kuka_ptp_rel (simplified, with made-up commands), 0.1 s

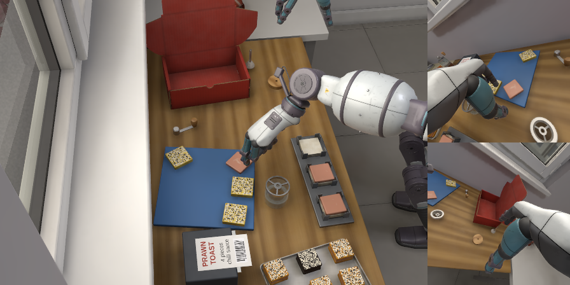R joints 152 19 -78 100 80 -100 79, 685 106 250, 0 0 -100, 100 0 0, 119, tips 21 -14 152, 30 130 154, 6 130 155. L joints 6 123 30 103 78 -69 90, 781 493 78, 9 -5 -99, -65 -76 -2, 41, tips 22 -15 153, 21 -101 155, 9 -54 92. Torso joints 269. Base. Camera 767 1375 1182, 10 -63 -77, -99 -14 -1

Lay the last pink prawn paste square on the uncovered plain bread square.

R: PTP_REL {A1 0.04, A2 0.02, A3 0.03, A4 0.08, A5 0.03, A6 -0.04, A7 0.06}
L: PTP_REL {A1 -1.98, A2 2.40, A3 0.25, A4 -2.20, A5 0.98, A6 -0.79, A7 1.12}
